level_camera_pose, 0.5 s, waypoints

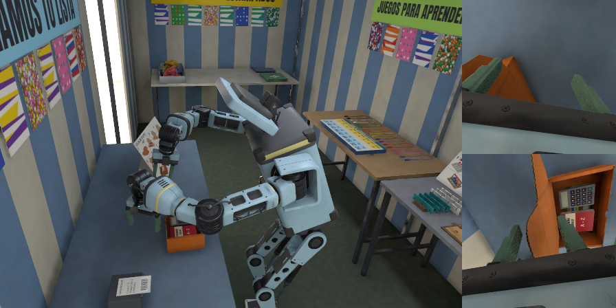R -279 774 1264, -19 98 -4, 95 19 23, 58. L -314 867 1034, 0 100 0, -95 0 31, 110. Base. Camera 1041, 2 46 89, 100 -4 0
R430694566481598496595519523058 L421717508500600500405500531110 B500500500

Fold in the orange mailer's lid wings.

R432699567434574486573567516008
